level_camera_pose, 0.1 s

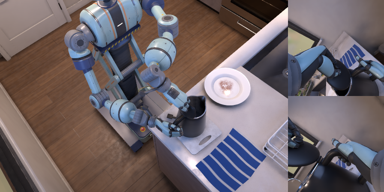R 88 1100 480, 96 3 26, 26 -1 -96, 0, tips 65 96 78, 22 52 83, 5 50 82, -11 46 80. L 78 966 494, 35 93 10, -67 17 72, 5, tips 16 -32 124, 16 -58 124, 6 -45 63, -10 -43 56. Camera 1254, -8 86 50, 100 9 0
R522775370596503526526499404000t500500500i500500500m500500500r500500500 L520742374535593510433517572005t500500500i500500500m500500500r500500500

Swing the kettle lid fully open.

R522775370596501526526501404000t500499502i501525521m500532528r498530525 L520742373535593510433517573010t500505500i499494500m500500501r500500501
